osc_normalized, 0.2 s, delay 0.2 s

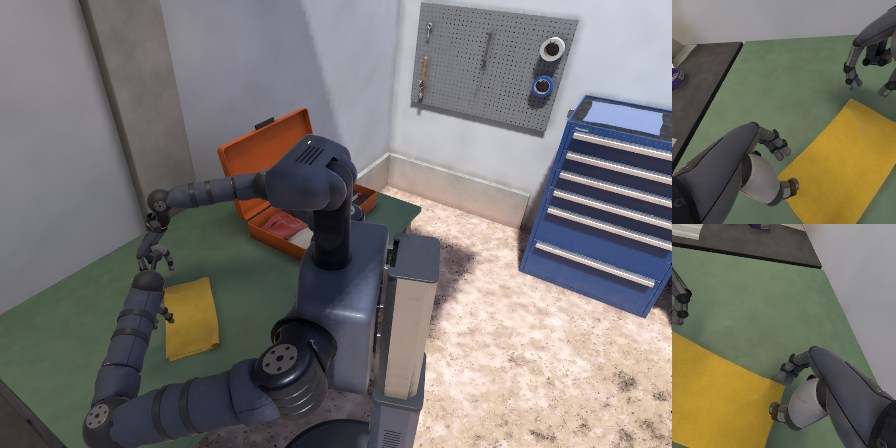R 628 -226 900, -36 0 -93, 83 46 -32, 34, tips 15 23 124, 24 71 126, 6 71 125, -10 40 66, -22 39 59. L 523 -39 900, -24 -37 -90, -93 -18 32, 33, tips 15 -23 125, 24 -70 125, 7 -71 126, -10 -40 66, -21 -39 59. Base. Camera -98 662 1803, 17 -80 -58, -98 -21 1

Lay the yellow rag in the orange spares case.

[-0.004, 0.001, 0.003, 0.003, -0.008, -0.009, 0.29, 0.000, 0.000, 0.000, 0.000, 0.000, 0.000, 0.000, 0.000, 0.000, 0.000, 0.000, 0.000, 0.000, 0.000, 0.000, 0.004, -0.003, 0.004, -0.003, -0.009, -0.010, 0.31, 0.000, 0.000, 0.000, 0.000, 0.000, 0.000, 0.000, 0.000, 0.000, 0.000, 0.000, 0.000, 0.000, 0.000, 0.000, 0.000, 0.000, 0.000]
